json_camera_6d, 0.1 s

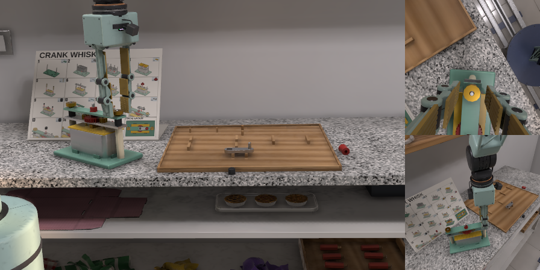R -227 -79 1526, 3 96 27, -68 22 -70, 48. Base. Camera 492, -3 -96 -27
{"arm": {"position": [-0.227, -0.079, 1.526], "rotation": [0.734, 0.164, -0.660, -0.679, 0.223, -0.700], "gripper": 0.048}, "base": [0.000, 0.000, 0.000]}

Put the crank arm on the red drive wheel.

{"arm": {"position": [-0.226, -0.083, 1.526], "rotation": [0.734, 0.164, -0.660, -0.679, 0.222, -0.700], "gripper": 0.048}, "base": [0.000, 0.000, 0.000]}
